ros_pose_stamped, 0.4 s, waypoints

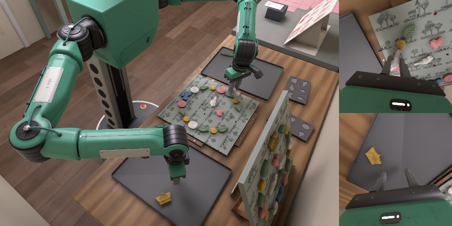R 592 -362 59, 0 0 -100, -74 68 0, 54. L 582 134 64, 0 0 -100, -45 -89 0, 23. Base. Camera 779 -651 810, -37 52 -77, 82 58 0
right_pose: {position: {x: 0.5920, y: -0.3620, z: 0.0590}, orientation: {x: -0.402, y: 0.916, z: 0.001, w: 0.001}}
right_gripper: {position: 0.0541}
left_pose: {position: {x: 0.5825, y: 0.1338, z: 0.0635}, orientation: {x: 0.973, y: -0.231, z: 0.001, w: 0.000}}
left_gripper: {position: 0.0234}
base: {forward: 0.0000, left: 0.0000, turn_left: 0.000}

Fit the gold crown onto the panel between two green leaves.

right_pose: {position: {x: 0.5981, y: -0.4284, z: 0.0423}, orientation: {x: -0.471, y: 0.882, z: -0.002, w: 0.000}}
left_pose: {position: {x: 0.5567, y: 0.0427, z: 0.0610}, orientation: {x: 0.863, y: -0.505, z: -0.003, w: 0.002}}
left_gripper: {position: 0.0001}
base: {forward: -0.0001, left: -0.0001, turn_left: 0.000}
